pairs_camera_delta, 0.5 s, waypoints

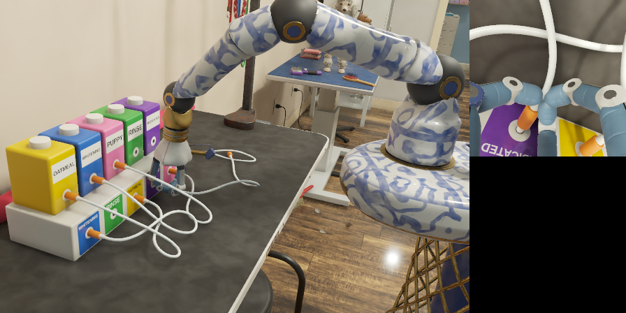R -165 89 1137, -15 90 41, -38 33 -86, 0, tips 0 -14 132, 6 2 134, -4 2 134. Base. Camera 582, 7 -91 -40

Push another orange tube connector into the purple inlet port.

position x=-8 y=-4 z=+0 rotation rx=+2.5 ry=-1.9 rz=+6.1 grip=+28 thumb thumb_x=+0 thumb_y=+22 thumb_z=-19 index index_x=-30 index_y=-16 index_z=-37 middle middle_x=+30 middle_y=-17 middle_z=-39 | base forward=+0 left=+0 turn_left=+0.0
